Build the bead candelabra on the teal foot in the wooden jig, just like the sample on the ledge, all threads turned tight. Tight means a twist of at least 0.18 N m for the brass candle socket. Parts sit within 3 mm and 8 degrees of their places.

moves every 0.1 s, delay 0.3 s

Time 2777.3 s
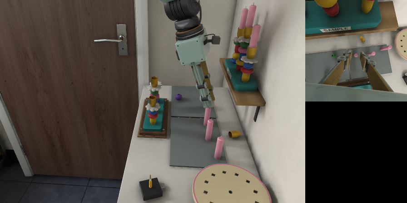C533 R549616436532594489467500406036e449456399

hold
hold
R501515500
R501530500
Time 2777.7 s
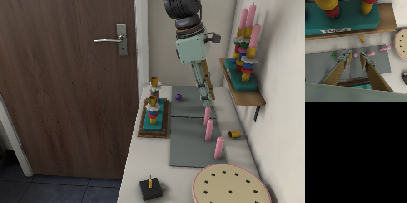C533 R549616436532594489467500406036e449457399

R501533500
R499522499
R500510500
R500505500
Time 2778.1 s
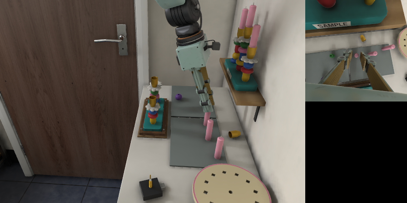C533 R550626436532594488467499406036e452463401

hold
R499499500500500500478
R500500500
hold
